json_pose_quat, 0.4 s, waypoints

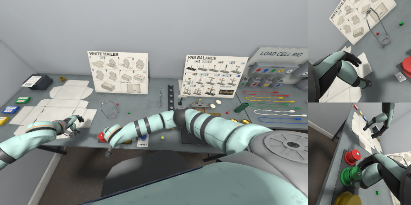R 332 155 55, 6 -7 -100, 73 69 0, 36, tips 11 15 104, 17 63 105, 3 63 106. L 410 317 103, 0 0 -100, -100 10 0, 53, tips 12 -6 105, 18 -72 105, 3 -72 105. Base. Head -14 52. Camera 94 -16 656, 56 -15 -82, -24 -97 2
{"right": {"position": [0.332, 0.155, 0.055], "rotation": [0.041, 0.396, 0.917, -0.020], "gripper": 0.036, "thumb": [0.011, 0.015, 0.104], "index": [0.017, 0.063, 0.105], "middle": [0.003, 0.063, 0.106]}, "left": {"position": [0.410, 0.317, 0.103], "rotation": [0.001, 0.672, -0.741, 0.002], "gripper": 0.053, "thumb": [0.012, -0.006, 0.105], "index": [0.018, -0.072, 0.105], "middle": [0.003, -0.072, 0.105]}, "base": [0.000, 0.000, 0.000], "head": [-0.247, 0.901]}

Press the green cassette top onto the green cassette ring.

{"right": {"position": [0.332, 0.155, 0.051], "rotation": [0.077, 0.395, 0.915, -0.036], "gripper": 0.021, "thumb": [0.014, 0.037, 0.099], "index": [0.017, 0.050, 0.102], "middle": [0.003, 0.056, 0.103]}, "left": {"rotation": [0.002, 0.671, -0.741, 0.003], "gripper": 0.054, "index": [0.018, -0.072, 0.106], "middle": [0.002, -0.072, 0.105]}, "head": [-0.244, 0.901]}
